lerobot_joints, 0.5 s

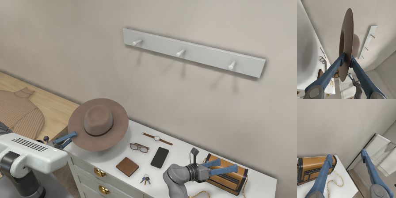R joints 41 41 -35 118 19 -106 54, 664 -374 335, 86 -49 -14, -31 -72 62, 100. L joints 12 96 -83 124 -72 -95 -99, 375 415 193, 93 -26 25, -30 -19 93, 3. Camera -10 -525 1201, 58 52 -63, 67 -74 0
{"right_j1.pos": 41.2, "right_j2.pos": 40.9, "right_j3.pos": -34.5, "right_j4.pos": 118.3, "right_j5.pos": 18.7, "right_j6.pos": -106.3, "right_j7.pos": 54.2, "right_grip.pos": 81, "left_j1.pos": 11.9, "left_j2.pos": 96.0, "left_j3.pos": -82.6, "left_j4.pos": 123.9, "left_j5.pos": -72.2, "left_j6.pos": -95.0, "left_j7.pos": -99.3, "left_grip.pos": 2}

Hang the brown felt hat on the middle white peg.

{"right_j1.pos": 41.2, "right_j2.pos": 41.0, "right_j3.pos": -34.5, "right_j4.pos": 118.3, "right_j5.pos": 18.7, "right_j6.pos": -106.2, "right_j7.pos": 54.2, "right_grip.pos": 81, "left_j1.pos": 21.3, "left_j2.pos": 92.2, "left_j3.pos": -67.1, "left_j4.pos": 129.9, "left_j5.pos": -81.2, "left_j6.pos": -74.4, "left_j7.pos": -122.4, "left_grip.pos": 0}
